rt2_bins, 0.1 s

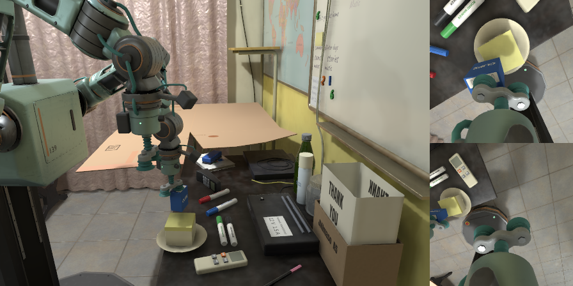R 500 -319 339, 0 0 -100, 0 -100 0, 40. L 476 -79 158, -1 0 -100, -66 -75 1, 0. Camera 672 -828 541, -9 95 -30, 100 8 -3

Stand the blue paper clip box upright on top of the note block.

0 128 128 128 128 128 128 0 128 124 123 128 128 128 255
